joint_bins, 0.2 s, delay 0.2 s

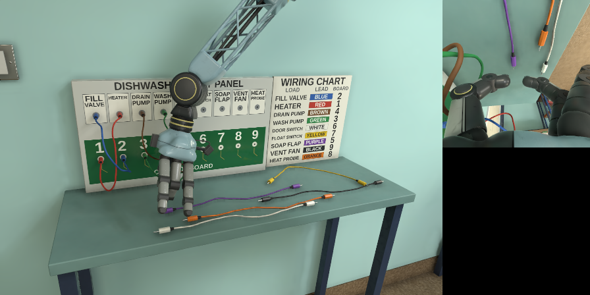R joints 10 70 36 91 -39 27 -120, 745 262 58, 0 29 -96, -93 35 11, 22, tips 0 -23 158, 30 123 158, 0 22 160, -30 125 157. Torso joints 705. Camera 118 626 450, 70 -62 -34, -66 -75 3

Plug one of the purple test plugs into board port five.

148 143 140 132 121 112 106 38 128 128 128 128 128 128 128 128 128 128 128 128 128
